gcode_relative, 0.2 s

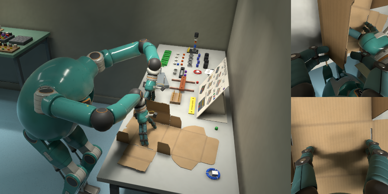R 527 -8 18, 37 -3 -93, -4 -100 2, 126, tips 0 -76 145, 12 74 147, -12 77 145. L 467 102 111, -1 -42 -91, -1 -91 42, 48, tips 0 33 129, 12 -32 131, -12 -31 130. Base. Camera 844 -1061 943, -27 80 -53, 94 34 3

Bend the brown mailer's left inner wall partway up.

T1 G91 G1 X0.0 Y0.0 Z0.0 A0.0 B0.0 C0.0 S119.4
T1 M100 (middle) 0.0 -1.1 1.0
T2 G91 G1 X-36.6 Y-4.1 Z-0.2 A0.2 B1.4 C0.0 S46.8
